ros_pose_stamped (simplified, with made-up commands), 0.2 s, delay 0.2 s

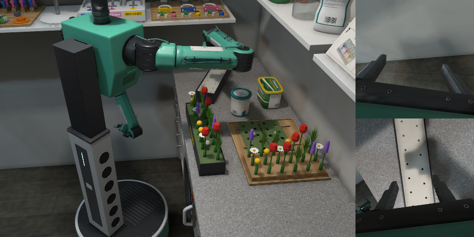R 648 -214 1116, 40 15 -90, 34 -94 -1, 68. L 330 286 587, 24 86 -44, 59 -49 -64, 110. Base. Camera -894 -1175 1939, 65 52 -56, 62 -79 -2
right_pose: {position: {x: 0.6482, y: -0.2139, z: 1.1163}, orientation: {x: -0.961, y: -0.167, z: -0.216, w: 0.043}}
right_gripper: {position: 0.0677}
left_pose: {position: {x: 0.3304, y: 0.2864, z: 0.5866}, orientation: {x: -0.823, y: -0.213, z: -0.262, w: 0.458}}
left_gripper: {position: 0.1100}
base: {forward: 0.0000, left: 0.0000, turn_left: 0.000}

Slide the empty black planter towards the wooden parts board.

right_pose: {position: {x: 0.6730, y: -0.1793, z: 1.0361}, orientation: {x: -0.985, y: -0.154, z: -0.081, w: 0.015}}
right_gripper: {position: 0.0307}
left_pose: {position: {x: 0.3302, y: 0.2864, z: 0.5866}, orientation: {x: -0.823, y: -0.213, z: -0.262, w: 0.458}}
